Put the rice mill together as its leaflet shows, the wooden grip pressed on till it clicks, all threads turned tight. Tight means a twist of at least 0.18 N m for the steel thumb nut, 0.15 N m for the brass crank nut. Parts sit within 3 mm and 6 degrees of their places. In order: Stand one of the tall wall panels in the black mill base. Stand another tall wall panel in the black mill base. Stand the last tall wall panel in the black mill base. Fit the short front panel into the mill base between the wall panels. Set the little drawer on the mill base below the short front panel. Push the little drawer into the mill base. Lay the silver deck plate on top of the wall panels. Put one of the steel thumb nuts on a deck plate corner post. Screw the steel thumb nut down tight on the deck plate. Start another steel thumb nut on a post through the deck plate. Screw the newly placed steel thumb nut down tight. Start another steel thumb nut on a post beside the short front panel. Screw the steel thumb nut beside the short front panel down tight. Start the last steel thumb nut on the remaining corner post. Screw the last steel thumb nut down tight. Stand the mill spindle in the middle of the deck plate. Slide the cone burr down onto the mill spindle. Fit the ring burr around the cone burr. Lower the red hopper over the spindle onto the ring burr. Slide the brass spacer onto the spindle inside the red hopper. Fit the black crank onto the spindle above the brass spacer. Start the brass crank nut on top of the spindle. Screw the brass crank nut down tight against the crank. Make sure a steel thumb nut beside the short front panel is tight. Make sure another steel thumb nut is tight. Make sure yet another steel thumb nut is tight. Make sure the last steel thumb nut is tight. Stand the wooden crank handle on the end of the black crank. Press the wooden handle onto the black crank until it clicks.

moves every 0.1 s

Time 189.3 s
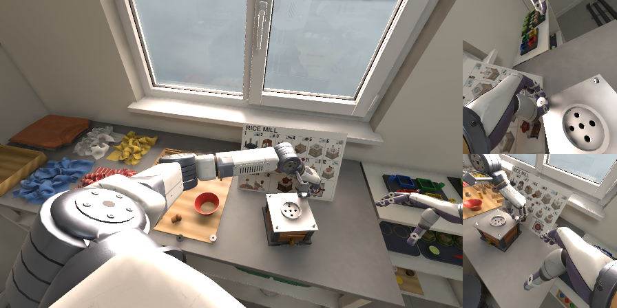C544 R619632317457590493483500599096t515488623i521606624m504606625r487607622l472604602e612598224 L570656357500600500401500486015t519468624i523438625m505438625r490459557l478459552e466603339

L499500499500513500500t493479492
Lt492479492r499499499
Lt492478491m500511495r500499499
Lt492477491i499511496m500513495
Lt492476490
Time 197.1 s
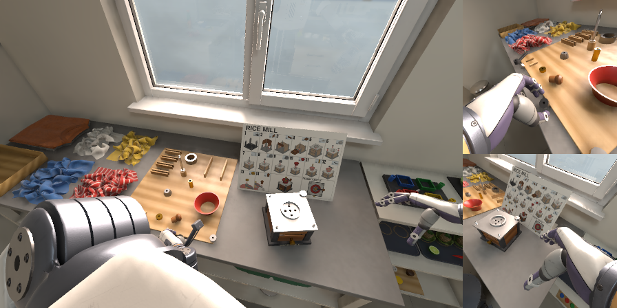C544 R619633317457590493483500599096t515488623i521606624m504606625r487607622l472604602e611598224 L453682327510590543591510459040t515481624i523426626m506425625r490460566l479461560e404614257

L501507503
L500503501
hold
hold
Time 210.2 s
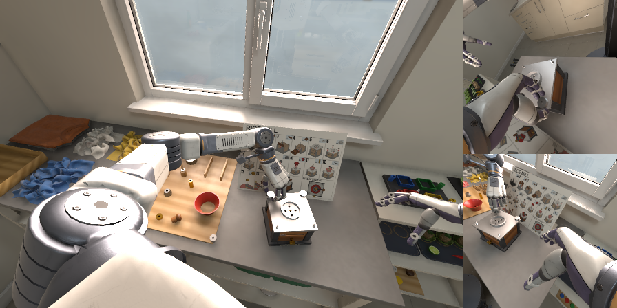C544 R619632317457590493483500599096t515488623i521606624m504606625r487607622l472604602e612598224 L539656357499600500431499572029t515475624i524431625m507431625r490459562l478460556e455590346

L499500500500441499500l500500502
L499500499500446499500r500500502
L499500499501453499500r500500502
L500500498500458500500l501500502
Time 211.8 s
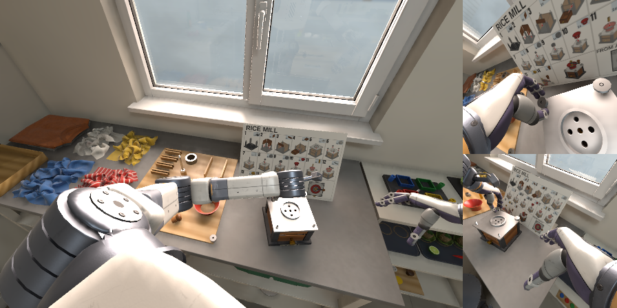C544 R619632317457590493483500599096t515488623i521606624m504606625r487607622l472604602e612598224 L539655357502600500537500407030t515476624i524431625m507430625r490460566l479461559e462615329

L502500498499459502500e538466529
L500500501500469502500e528450540
L498500502499472501500e524453533
L498500501499474501500e522464520
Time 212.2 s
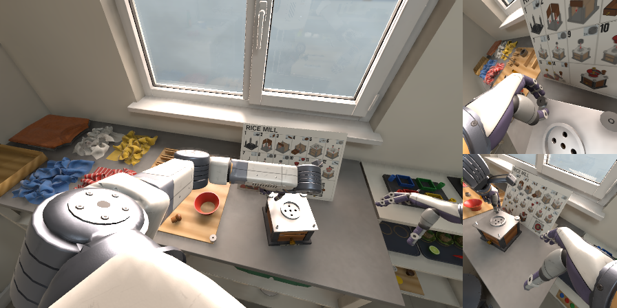C544 R619632317457590493483500599096t515488623i521606624m504606625r487607622l472604602e612598224 L539656356501600501572500430030t515476624i524431625m507430625r490460566l479461559e474601339

L499499500499482501500
Le507490504
hold
hold
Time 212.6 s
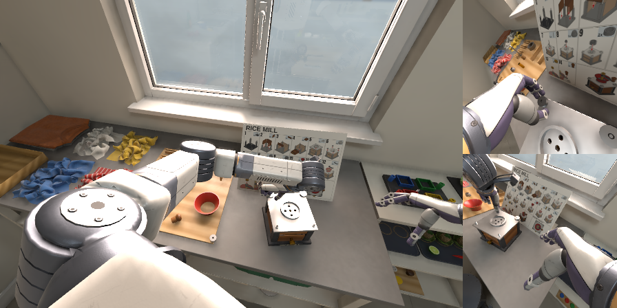C544 R619633317457590493483500599096t515488623i521606624m504606625r487607622l472604602e611598224 L539656356500600500579500439030t515476624i524431625m507430625r490460566l479461559e478596342

hold
hold
Lt500496500i500505500m500505500
L500500500500501500500
L500500500500502500500t500496500i500505500m500505500
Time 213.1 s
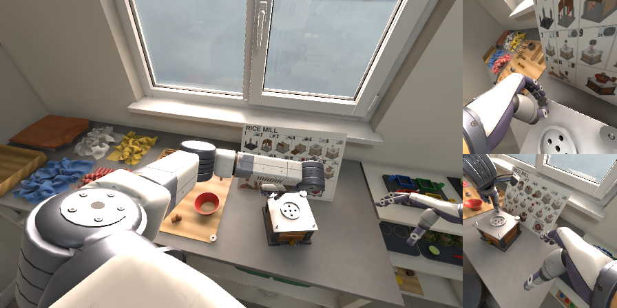C544 R619633317457590493483500599096t515488623i521606624m504606625r487607622l472604602e612598224 L539656356500600500579500439026t515474624i524433625m507433625r490460566l479461559e478596342

L500500501500506500500t500499500i500501500m500501500
L500500501500524500500t501490497i499505498m500504498r500500499l500499499
L500500500500544500500t502480494i498510497m499509496r500500497l501500498
L499500500500558500500t502477492i498512496m499511495l501500497e460479515
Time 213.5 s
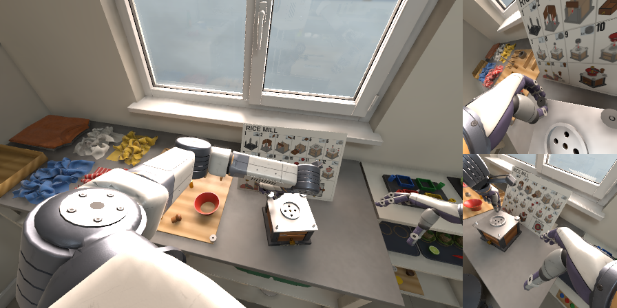C544 R619633317457590493483500599096t515488623i521606624m504606625r487607622l472604602e611598224 L539656357500600500558500419018t515469624i523436625m506437624r490460565l479461558e473593344

L499499500500561500500t502478492r500500497l501499497
L499499500500561500500t502476491i498514496m500511496r500500497l501500497e452473512
L500499500500561500500t502474490i498515495m500512495r500500497l500500498
L500499500499562500500t502473490i498516495r500500497l500500498
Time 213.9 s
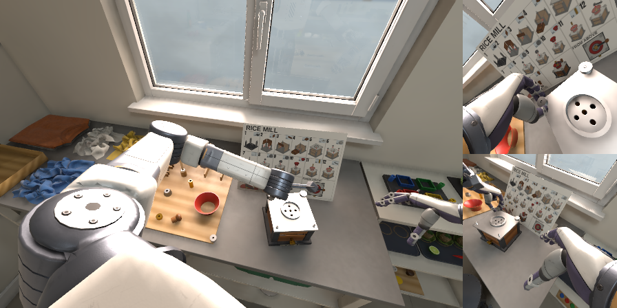C544 R619632317457590493483500599096t515488623i521606624m504606625r487607622l472604602e612598224 L539656357499600500492500400017t516469624i523436625m506438624r490460561l479461555e456584349

L500499500499561499500t501476491i498514496m500511496r500500497l500500498e457472502
L500499500499558499500t501480493i499511497m500509497l500499498
L500500499499555499500t500485495i499509497m500507497r500499498l500499498
L500500499499546500500t500490497i499507498m500505498
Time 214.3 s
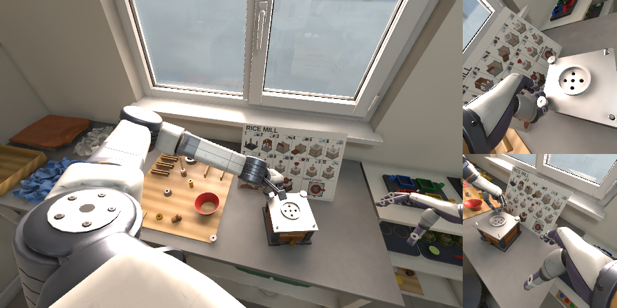C544 R619632317457590493483500599096t515488623i521606624m504606625r487607622l472604602e612598224 L538656357499600500418499443017t515469624i524436626m506437625r491460558l479460552e443574349

L501500499500535499500t500494498i499505498m500504498l500499499e500478505
L501500499500527499500t501495499i499505499m500503499r499499499
L500500499499524500500t501493499m500504499l500499499e512475507
L500500499499523500500t502487496i499507498m500506498r499498499l500499500
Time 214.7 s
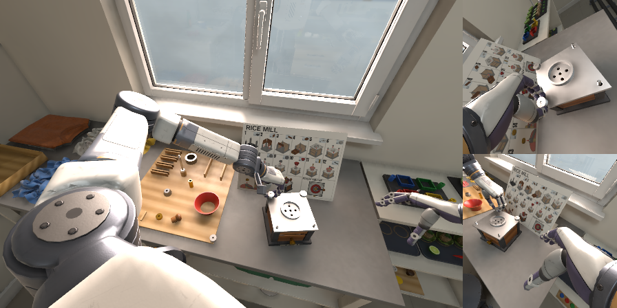C544 R619632317457590493483500599096t515488623i521606624m504606625r487607622l472604602e612598224 L538655357500600500402500480019t514470624i523436625m506437625r490459557l478459551e444565351

L500500500500523500500t502485495i499508497m500507497
L500500500500522500500t502487496e507495502
L500500500500521501500t502488497i499507498m499506498
L500499499500521500500t501485496i499508498m499507498e497521497
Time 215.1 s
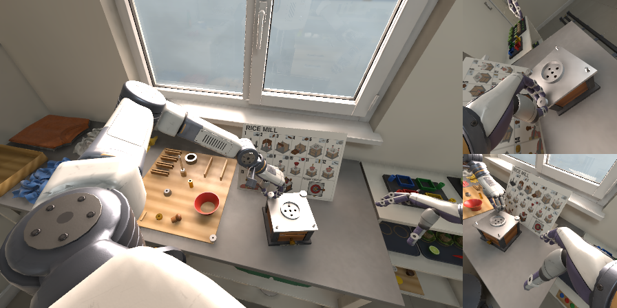C544 R619633317457590493483500599096t515488623i521606624m504606625r487607622l472604602e611598224 L538656357500600500400500509018t515470624i524437625m506437625r490457556l478458551e447562353

L500499499500522500500t501483495i499509498e496523496
L500500499500523500500t501483495e497525495
L500500500500532500500t501486496
L500500499500544500500t501489497i499507498m500505498
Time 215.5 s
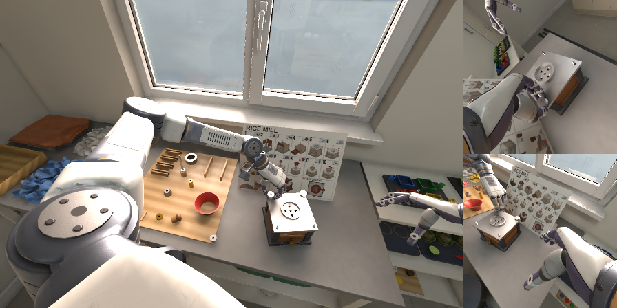C544 R619632317457590493483500599096t515488623i521606624m504606625r487607622l472604602e612598224 L539656357500600500408499540017t515469624i524437626m506438625r490457556l478458551e447571351

L501500499500555500500t501491498i499506499m500504499
L501500499500561500500t501493498i499505499m501503499
L501500500500562500500t500493498i499504499m501502499
L500500499500562501500t500495499i500503499m500501500r500500501l501501501e560504497
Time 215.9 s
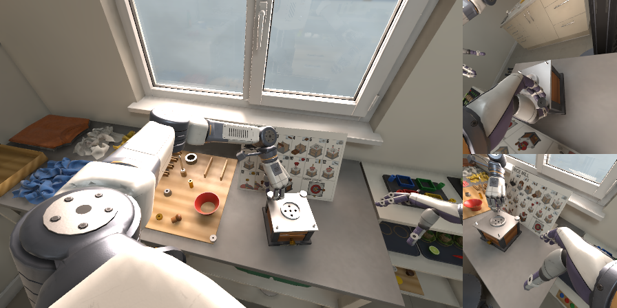C544 R619633317457590493483500599096t515488623i521606624m504606625r487607622l472604602e612598224 L539656357501600500460500592018t515471624i524437626m506438625r490457556l478458551e464578351

L500500499500562501500t500496499i500502499m500500499r500501502l501501502
L500500500501562501500r500501503e557494493
L500500500501562501500t499495499l500501502
L500499500501561501500t499490498i499503500m500502500e541489491
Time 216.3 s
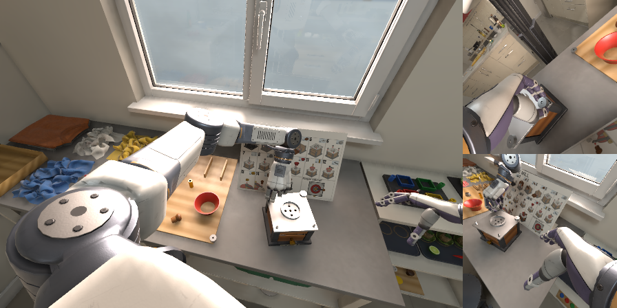C544 R619632317457590493483500599096t515488623i521606624m504606625r487607622l472604602e612598224 L539656356501600500538500592020t516472624i524437625m506438624r490458559l478459553e484576348

L500499500501548501500t499486497i499506499m500505499
L500499501501526501500t500483495i499507498m500506498r500499498l501499498
Lt499487496m500504498
Lt499491497i499505498m500502499r500499497l500499498
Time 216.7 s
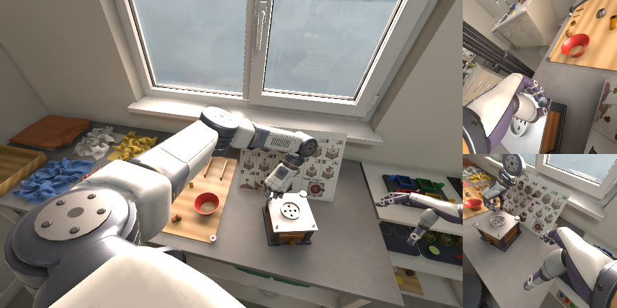C544 R619633317457590493483500599096t515488623i521606624m504606625r487607622l472604602e611598224 L539656356500600499573501568017t516471624i524437626m506439624r490458558l479459552e491575347

Lt499493498i499503499m500501500
Lt499495499i499502499m499500500r500501500
Lt499494499r500501501l501501501
Lt499493498i500503499m500501499
Lt500492498i500504499m500502499
Lt500491498i500505499r500499499l500499500
Lt500489497i499506498m500504499l500499499
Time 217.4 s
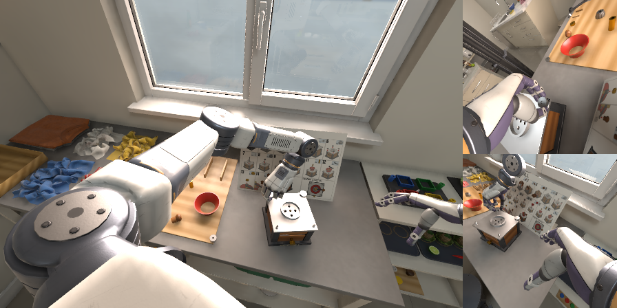C544 R619633317457590493483500599096t515488623i521606624m504606625r487607622l472604602e611598224 L539656357500600500573500568018t515470624i524436625m506438624r490458557l478459552e492575347

hold
L499499500r500499499
Lt500493498i499504499m500502499
Lt500498500i500501500m500501500r500501500
L500499501500494500500t500501500i500498500m500498500r500501500
L499499501500474500500t500503500i500497500m500496500
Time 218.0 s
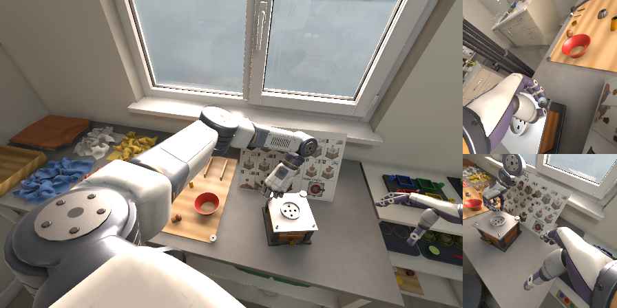C544 R619633317457590493483500599096t515488623i521606624m504606625r487607622l472604602e611598224 L539656357500600500570500571021t514472625i524435625m506437625r490458557l478458551e491575347

L499500501500454500500t500505500i500495500m500495500e474504506
L499500501500441500500t500504500
L499501501500439499500m500497500r500500502l500501501e454501511
L499500500500438499500m500498500r500501504l500501504
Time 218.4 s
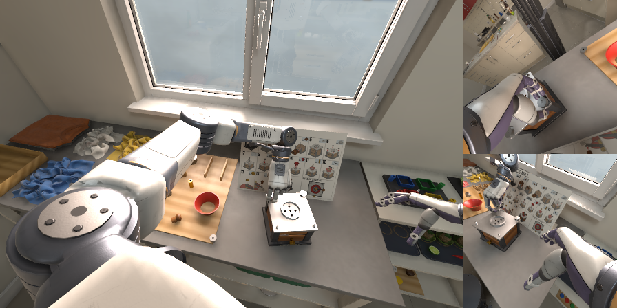C544 R619633317457590493483500599096t515488623i521606624m504606625r487607622l472604602e612598224 L539656357500600501503499600029t514476624i524431625m506432625r490458558l478459552e480576350

L499500500500437499500m500498500r500501503l500501503
L499500499500438500500r500501506l501502503e439496503
L499500500500438499500t501500500l501502503
L499500499500440499500r500501505e448487499
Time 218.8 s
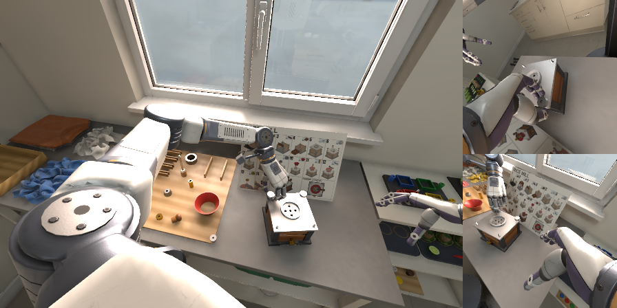C544 R619633317457590493483500599096t515488623i521606624m504606625r487607622l472604602e612598224 L538656357499600501430499571030t515476624i524431625m506431625r490460564l479461557e458575352

L500500499500443499500r500500502e459481499
L501499499500456499500l500500502e477477501
L501499499500470499500r500500501e489477502
L500500499500480499500e498478503
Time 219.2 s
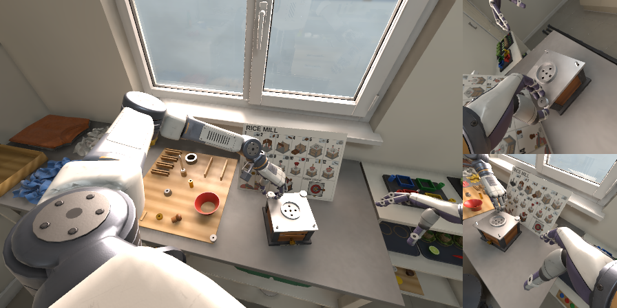C544 R619632317457590493483500599096t515488623i521606624m504606625r487607622l472604602e612598224 L539655357500600500403499525030t515476624i524431625m506431625r490460566l479462559e447567352

L500501499500483500500l500499501
L499501500500483500500e508476504
L500500500500483500500
L500499500500483500500e510479503
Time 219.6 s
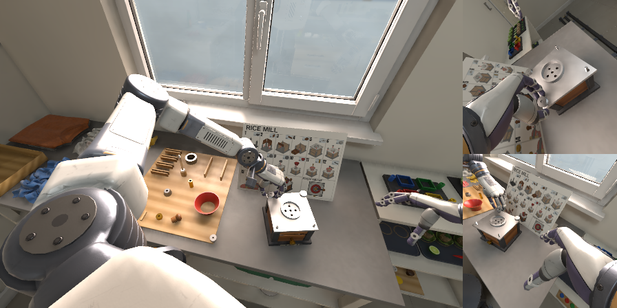C544 R619632317457590493483500599096t515488623i521606624m504606625r487607622l472604602e612598224 L538655357500600500400500503030t515476624i524431625m506431625r490460566l478461560e449558353

L500499499500482500500
L500500499500481500500
L500500500500479500500
L499500501500479500500
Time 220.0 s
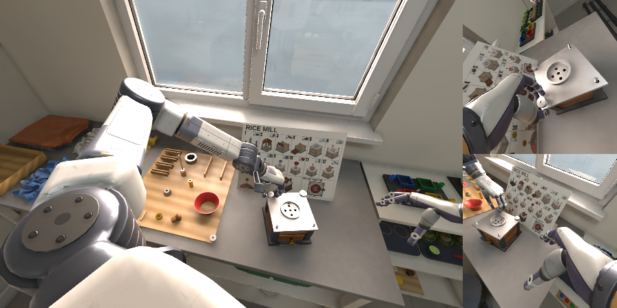C544 R619632317457590493483500599096t515488623i521606624m504606625r487607622l472604602e612598224 L538655357499600500402499478030t515476624i524431625m506431625r490460566l478461560e447560353

L500500501500479500500
L500500501500479500500
L501500500500469500500
L501500500501456500500e508524497
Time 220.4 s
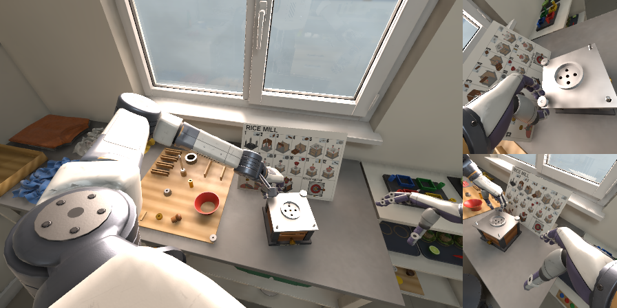C544 R619632317457590493483500599096t515488623i521606624m504606625r487607622l472604602e612598224 L538655357499600499416499446030t515476624i524431625m506431625r490460566l478461560e443568351

L501500500501445499500
L501499500501440499500e533524500
L501500500500438500500
L501500500500438500500e549523498
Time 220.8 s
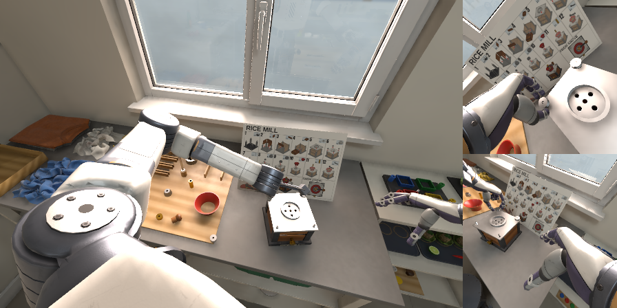C544 R619633317457590493483500599096t515488623i521606624m504606625r487607622l472604602e612598224 L538655357501600500478500403030t515476624i524431625m506431625r490460566l478461560e454578351

L501501499500439501500
L501501499500438501500
L501501498499438501500e547523488
L500501498499438501500
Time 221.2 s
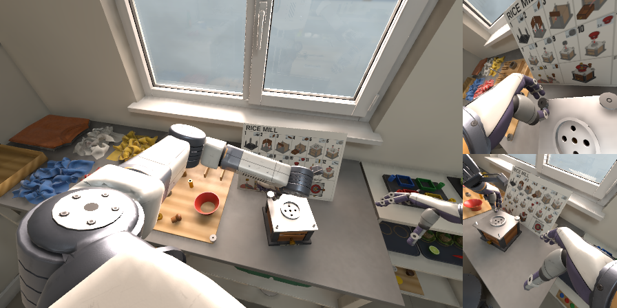C544 R619632317457590493483500599096t515488623i521606624m504606625r487607622l472604602e612598224 L539655357501600500556500417030t515476624i524431625m506431625r490460566l478461560e471587347

L500500499500453501500
L500501499500474501500
hold
hold
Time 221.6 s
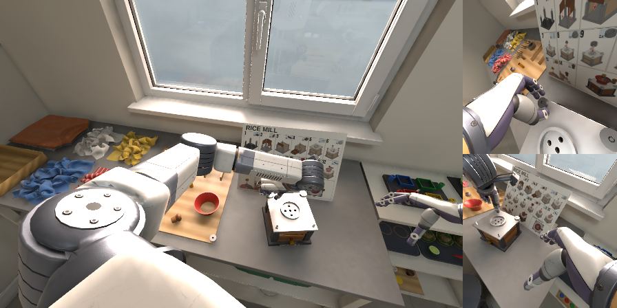C544 R619633317457590493483500599096t515488623i521606624m504606625r487607622l472604602e611598224 L538655357500600501580500440030t515476624i524431625m506431625r490460566l478461560e478591344

hold
hold
hold
L501500500
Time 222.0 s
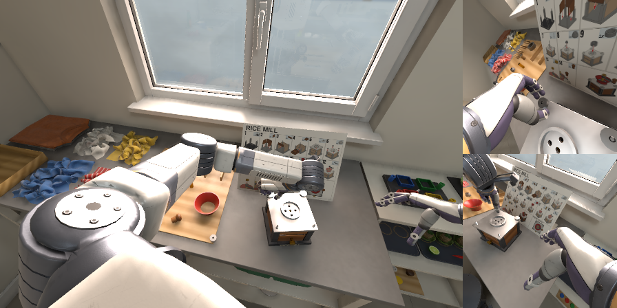C544 R619633317457590493483500599096t515488623i521606624m504606625r487607622l472604602e612598224 L538655357500600500579500439030t515476624i524431625m506431625r490460566l478461560e479591344

L501500499
hold
hold
hold
L500501500500501500500t500495500i500505500m500504500
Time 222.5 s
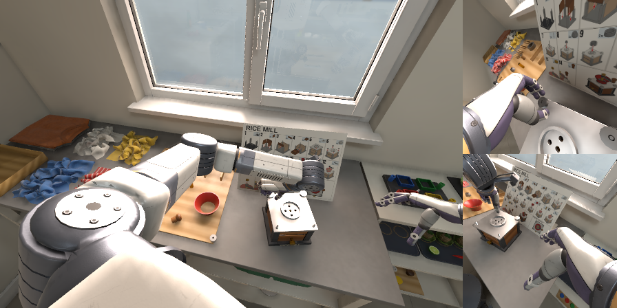C544 R619632317457590493483500599096t515488623i521606624m504606625r487607622l472604602e612598224 L539655357500600500579500439030t515476624i524431625m506431625r490460566l478461560e479591344

L500501500500502500500
Lt500495500i500505500m500504500
L500500500499506500500t500495499i499503499m500501500
L500500501500524500500t501483495i498509498m500507498r500500498l501500498e487490507
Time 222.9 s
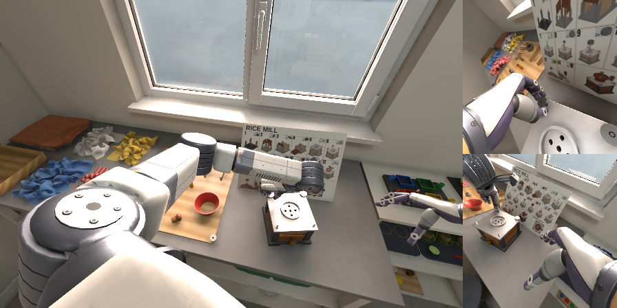C544 R619632317457590493483500599096t515488623i521606624m504606625r487607622l472604602e612598224 L539656357500600500576500434020t515470624i524435625m506435625r490460566l478461560e478591344

L500500501500544500500t503472489i498515495m500512495r500500497
L499500501500558500500t503470487i498517494m500513494l501500497e463477514
L499499501500561500500t503474490i498515495m500511496r500500497
L500499501500562500500t503477492i498514496m499509497r500500497l501500498
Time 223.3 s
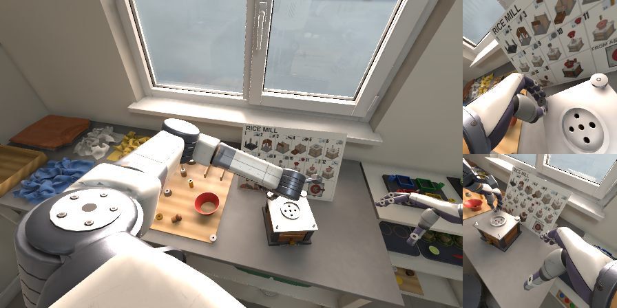C544 R619633317457590493483500599096t515488623i521606624m504606625r487607622l472604602e612598224 L539656357500600500512500401016t515469624i524437625m506438624r490460563l479461556e466584349

L500500501500561500500t503479493i498512497m499508497r500500497l500500498e453475507
L500500501500561500500t502484495i498509497m500505498r500500497l500500498
L500500500499561499500t502488497i498507498m500503499r500500497l500500498
L500500500499559499500t501491497i499505498m500501499l500499498e466475500
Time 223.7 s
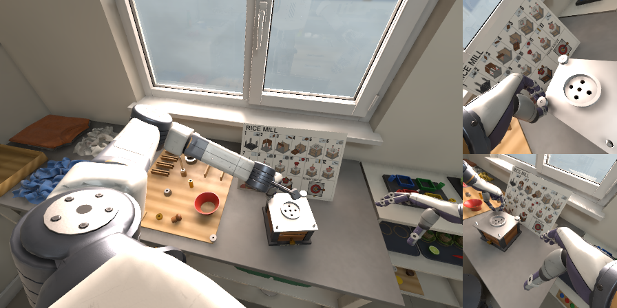C544 R619632317457590493483500599096t515488623i521606624m504606625r487607622l472604602e612598224 L539656357499600500437499422018t515469624i524436626m506437625r491460559l479460554e449575351

L500500500499557500500t501495499i500504499m500501500r500499498l500499498
L500500500500545499500m501501500
L501500500500532499500t501493498i499507498m500503499r499498499l500499499
L501500500499522499500t501489497i499508498m500504498
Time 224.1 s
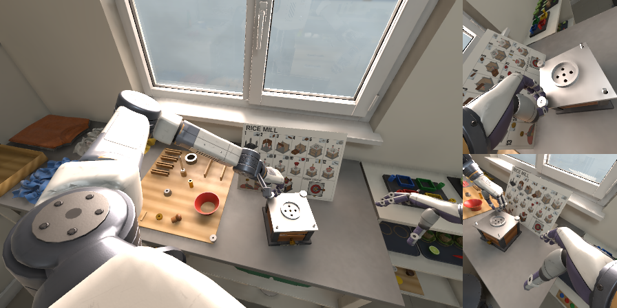C544 R619632317457590493483500599096t515488623i521606624m504606625r487607622l472604602e612598224 L538656357500600500407500464018t515470624i524436626m506437625r490459558l479459552e444566351

L501500499499519500500r499499499e511480505
L500500499500518500500t501487497i499508498r500499499l500499499
L500500499500518500500m500504499
Re500500501 L500500499500517500500r500499499e519477504
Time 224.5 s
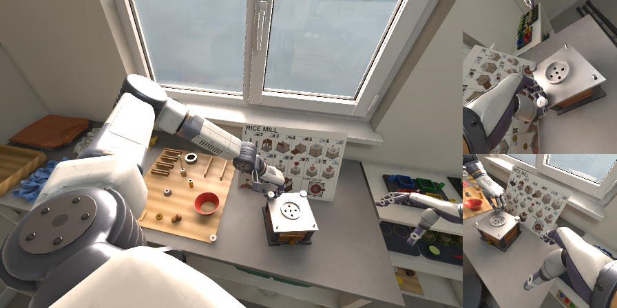C544 R619632317457590493483500599096t515488623i521606624m504606625r487607622l472604602e612598224 L539656357500600500400500490017t515469624i524436626m506437625r490458557l478458551e449558353

L500500500500516500500t502490497i498507498e515487503
L501500500500516500500t502492498i499505499m500503499
L501500500500516500500t501494499i499504499m500501500
L500500500500517500500t500495499r500500501l501501501
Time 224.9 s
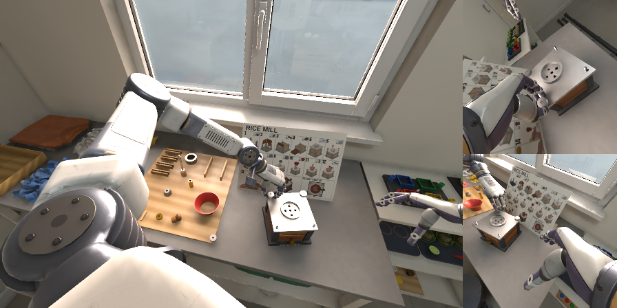C544 R619632317457590493483500599096t515488623i521606624m504606625r487607622l472604602e612598224 L539656357500600500401500511018t516470625i524436626m506437625r490457556l478458551e451558353

L500500499500517500500t500495499i499503499m500499500r500500502l501501502e490525496
L500500499500517500500t500496499r500501503
L500500500500516500500t500497499i500502499r500501503l500501503e497520497
L500500500500522500500i500503499r500501503e503523497
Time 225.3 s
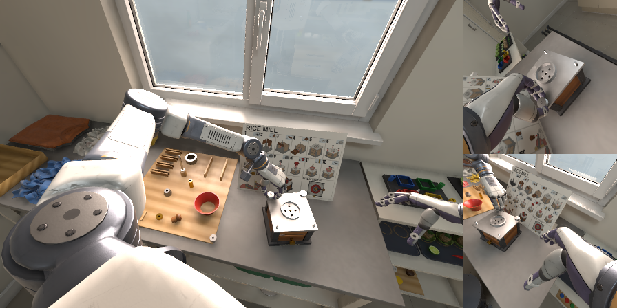C544 R619632317457590493483500599096t515488623i521606624m504606625r487607622l472604602e612598224 L539656357500600500405500530019t516471625i524436626m506436625r490458559l479459553e448566352

L500500500500536500500t499494498i500504499m500502499r500500501e511530496
L500500501500550500500t499489497i499506499m500504499r500500499l500500499
L501500501500558500500t500485495i499508498m500507497r500499498
L501500500500562500500t500485495r500499497l501499498
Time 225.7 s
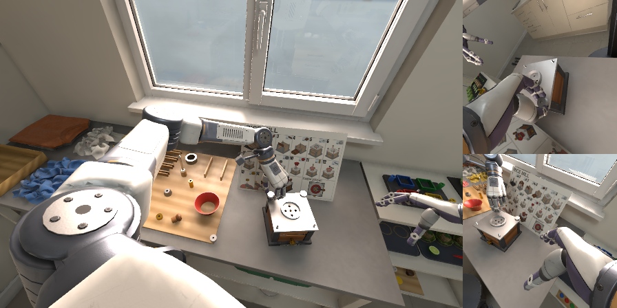C544 R619632317457590493483500599096t515488623i521606624m504606625r487607622l472604602e612598224 L539656357500600500444500583017t516469624i524437625m506436625r490458559l478460554e457576351

L501500500500562500500t500486496l501499498e559504498
L501500499500562500500t499487496r500499498l500499498
L501499499500562501500i498506498
L501500499501562501500m500505498r499499498e554493491
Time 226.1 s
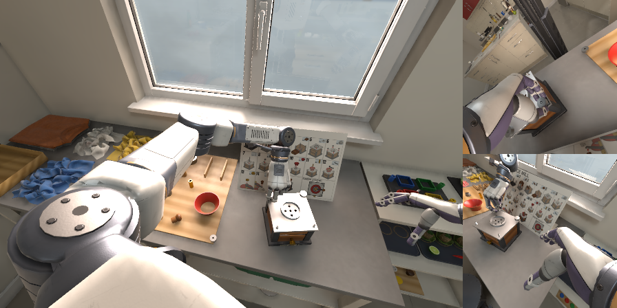C544 R619633317457590493483500599096t515488623i521606624m504606625r487607622l472604602e612598224 L539656357501600499522501598017t516470624i524438625m506437624r490457557l478458551e478578349

L501499499501561501500t499487496i499505498
L501499499501555501500t499485496
L501499499501535501500t499484495i499507498m500505498e519493495
Lt499483495m500506498
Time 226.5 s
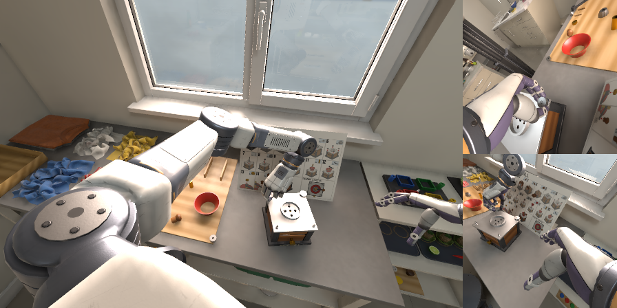C544 R619633317457590493483500599096t515488623i521606624m504606625r487607622l472604602e611598224 L539656357500600499573500569017t517469624i524438625m505437624r489457556l478458551e491575347

Lt498484495
Lt498485495
Lt498487496i499506498m500505498
Lt499494498i499503499m500502499
L501499499501499500500t500501500i500499500m500499500
L500500499501483500500t500502500i500497500m500497500
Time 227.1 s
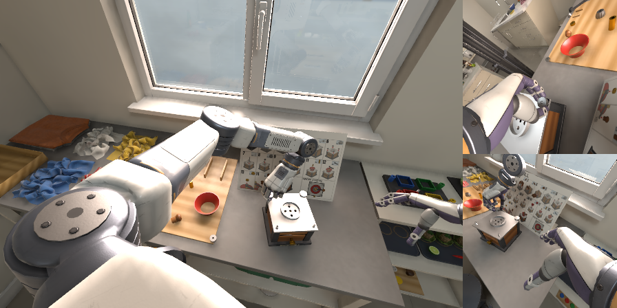C544 R619633317457590493483500599096t515488623i521606624m504606625r487607622l472604602e611598224 L539656357500600499573500568019t517471624i524437625m505437625r489457556l478458551e492575346

L500500500501461500500t500504500i500495500m500495500
L499500501501444500500m500496500e468505510
L499500502500439500500t500502500
L499500502500438500500
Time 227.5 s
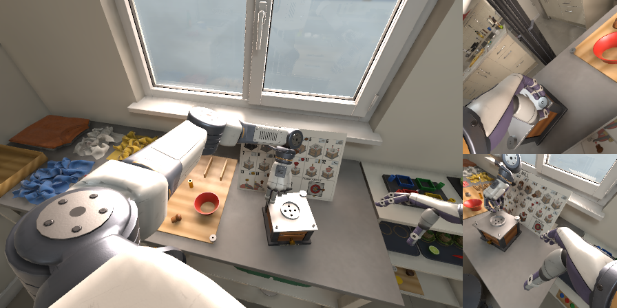C544 R618633317457590493483500599096t515488623i521606624m504606625r487607622l472604602e611598224 L539656357500600500531500595027t517475624i524432625m505432625r489457556l478458551e481576350

L498500502500437500500i500499500r500501501l500501501e441499508
L498500501501437500500t499501500m500499500r500500503l500500503
L499499500501438500500m501499501r500501504l501502505e440490503
L499499499500440499500r500502507l501501503
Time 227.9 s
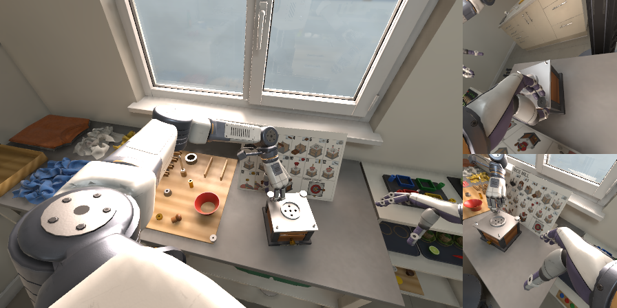C544 R619632317457590493483500599096t515488623i521606624m504606625r487607622l472604602e612598224 L539656357499600500444499583029t516475624i524431625m506432625r490457559l478459554e460575352

L499499500500441499500l501502504e454482499
L499500500500450499500t499500500m500499500r500500503
L500500499501463499500r500500502l501501503e483479501
L500500499501474499500r500500502
